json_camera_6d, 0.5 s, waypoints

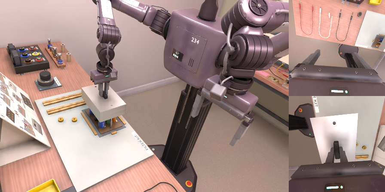R -192 -15 1003, -15 80 59, -80 25 -54, 15. L 180 76 552, -14 79 59, -65 -52 55, 110. Base. Camera 789, 14 -80 -59
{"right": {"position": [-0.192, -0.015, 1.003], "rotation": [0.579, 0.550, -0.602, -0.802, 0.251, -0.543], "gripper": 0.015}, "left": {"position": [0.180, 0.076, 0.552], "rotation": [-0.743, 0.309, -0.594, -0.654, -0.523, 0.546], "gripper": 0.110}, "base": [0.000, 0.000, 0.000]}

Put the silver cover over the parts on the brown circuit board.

{"right": {"position": [-0.191, -0.012, 1.014], "rotation": [0.580, 0.551, -0.601, -0.802, 0.254, -0.541], "gripper": 0.000}, "left": {"position": [0.179, 0.077, 0.552], "rotation": [-0.743, 0.308, -0.594, -0.654, -0.523, 0.546], "gripper": 0.110}, "base": [0.000, -0.001, 0.000]}
